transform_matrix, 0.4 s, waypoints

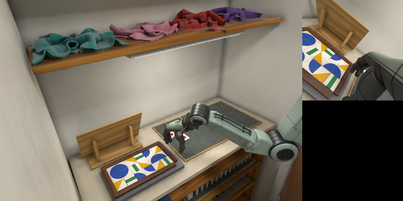R 454 385 121, 0 1 -100, 99 13 0, 70, tips 19 12 149, 31 101 150, 8 101 150, -14 48 80. Camera -152 783 769, 79 -38 -48, -46 -89 -6
matrix: -0.128 0.992 -0.002 0.454 0.992 0.128 0.008 0.385 0.008 0.000 -1.000 0.121; gripper: 0.070; thumb: 0.019 0.012 0.149; index: 0.031 0.101 0.150; middle: 0.008 0.101 0.150; ring: -0.014 0.048 0.080

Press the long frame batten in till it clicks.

matrix: -0.170 0.985 0.002 0.493 0.985 0.170 -0.001 0.277 -0.002 0.002 -1.000 0.129; ring: -0.014 0.049 0.079
